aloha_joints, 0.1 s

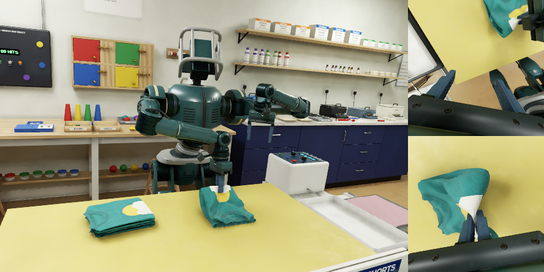R joints 87 16 -102 107 -105 79 1, 391 -1 881, 15 0 -99, -99 -5 -15, 7. L joints 97 56 -72 130 -72 105 -139, 322 202 1074, 1 0 -100, -58 -82 -1, 80. Torso joints 394. Base. Camera 1393 -509 1368, -90 37 -23, 37 93 8
[1.688, 0.986, -1.262, 2.271, -1.262, 1.836, -2.424, 0.73, 1.520, 0.276, -1.787, 1.872, -1.839, 1.375, 0.025, 0.06, 0.394, 0.000, 0.000, 0.000]

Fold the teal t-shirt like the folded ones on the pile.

[1.688, 0.985, -1.263, 2.271, -1.262, 1.835, -2.423, 0.73, 1.571, 0.281, -1.745, 1.853, -1.795, 1.407, -0.014, 0.07, 0.394, 0.000, 0.000, 0.000]
